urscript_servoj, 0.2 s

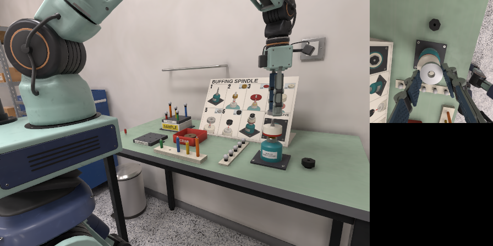R joints 51 47 34 79 -29 62 -132, 538 -295 189, 0 -1 -100, -86 -51 0, 42. Torso joints 378. Base. Camera -117 -495 328, 72 65 -26, 65 -75 -7
servoj([0.8880, 0.8283, 0.5986, 1.3756, -0.4986, 1.0815, -2.3111])
rq_move(177)
set_torso([0.378])
set_base([0.000, 0.000, 0.0000])

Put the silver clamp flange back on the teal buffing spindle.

servoj([0.8764, 0.8339, 0.5977, 1.3784, -0.4991, 1.0693, -2.2978])
rq_move(195)
